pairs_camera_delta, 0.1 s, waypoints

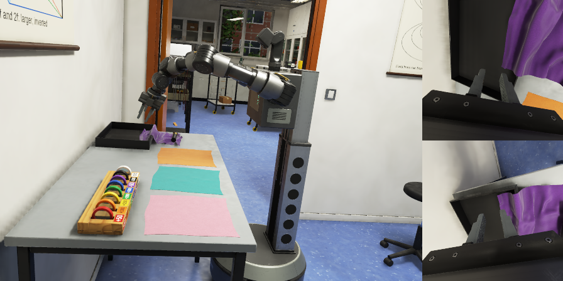R -351 -166 1907, -46 87 20, 89 43 15, 31. L -342 -113 1693, -46 87 20, 89 43 15, 31. Base. Camera 464, 9 -97 -25

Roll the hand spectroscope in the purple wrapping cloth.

R: position x=-1 y=+1 z=+0 rotation rx=+0.0 ry=-0.3 rz=-0.6 | L: position x=-1 y=+1 z=+0 rotation rx=+0.0 ry=+0.1 rz=-0.3 | base forward=+0 left=+0 turn_left=+0.0
